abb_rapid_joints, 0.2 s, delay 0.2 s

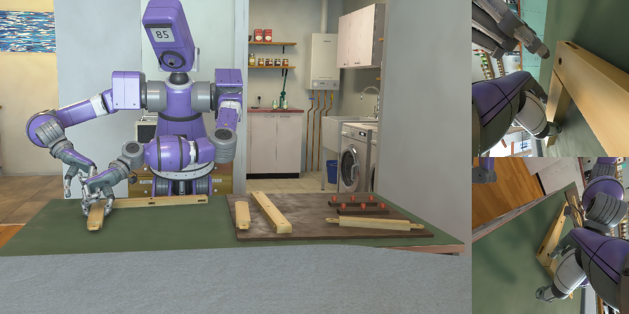R joints 28 71 -8 114 101 -55 -94, 450 -276 905, 55 5 -84, -13 99 -3, 42, tips 15 8 124, 15 86 125, 6 43 74, -10 40 66. L joints 88 -2 -87 80 11 -51 1, 559 -212 874, 75 10 -65, -14 99 0, 20, tips 15 -21 124, 15 -67 125, 7 -45 63, -10 -43 55. Torso joints 421. Base. Camera 1775 82 1243, -98 8 -17, 8 100 1
T_ROB_R: MoveAbsJ [28.2,71.3,-8.3,114.1,101.2,-54.9,-93.6], vmax, fine, tool0;
T_ROB_R: g_MoveTo 41.8;
T_ROB_R: Set_thumb [15.1,7.6,124.4];
T_ROB_R: Set_index [15.0,85.8,125.5];
T_ROB_R: Set_middle [6.3,43.1,74.4];
T_ROB_R: Set_ring [-9.9,40.1,66.0];
T_ROB_L: MoveAbsJ [88.0,-2.1,-87.0,79.6,11.4,-51.5,0.6], vmax, fine, tool0;
T_ROB_L: g_MoveTo 20.1;
T_ROB_L: Set_thumb [15.1,-20.7,124.3];
T_ROB_L: Set_index [14.9,-66.8,125.1];
T_ROB_L: Set_middle [6.6,-44.6,63.1];
T_ROB_L: Set_ring [-10.4,-43.0,55.5];
Set_torso [421.2];
Set_base [0.0,0.0,0.0];

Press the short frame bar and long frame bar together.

T_ROB_R: MoveAbsJ [27.7,69.2,-9.9,112.4,100.2,-54.7,-96.0], vmax, fine, tool0;
T_ROB_R: g_MoveTo 41.7;
T_ROB_R: Set_thumb [14.6,7.7,124.4];
T_ROB_R: Set_index [15.6,86.4,125.5];
T_ROB_R: Set_middle [6.3,43.1,74.5];
T_ROB_R: Set_ring [-9.9,40.1,66.1];
T_ROB_L: MoveAbsJ [88.0,-2.2,-87.0,79.4,11.5,-51.3,0.5], vmax, fine, tool0;
T_ROB_L: g_MoveTo 4.7;
T_ROB_L: Set_thumb [19.3,-62.2,107.5];
T_ROB_L: Set_index [22.9,-26.3,104.0];
T_ROB_L: Set_ring [-10.4,-43.0,55.4];
Set_base [-0.1,-0.2,0.0];
